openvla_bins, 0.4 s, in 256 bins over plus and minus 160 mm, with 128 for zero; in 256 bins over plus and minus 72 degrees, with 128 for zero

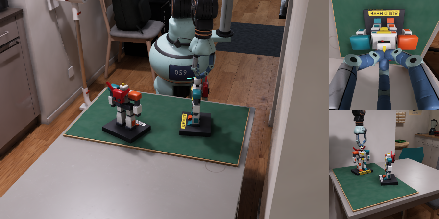R 131 -130 1446, -3 86 50, 60 -39 70, 0, tips 0 -8 146, 7 4 146, -6 3 146. Base. Camera 1603, 0 -86 -50

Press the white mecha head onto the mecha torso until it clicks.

128 135 131 128 128 128 1 128 129 127 128 127 128 128 128 128 128 128 128
